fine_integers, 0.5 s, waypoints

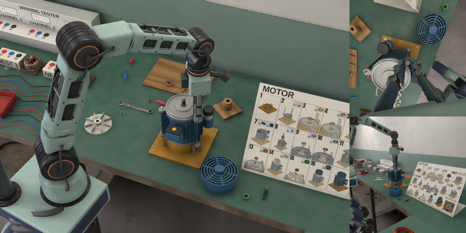R 417 -234 206, 0 0 -100, -79 -61 0, 16. Camera -557 -752 1358, 58 36 -73, 51 -86 -2
41703,-23382,20567,-28152,13907,-25,1601

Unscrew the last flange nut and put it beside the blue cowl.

41682,-23406,20565,-15728,27186,-19,1599
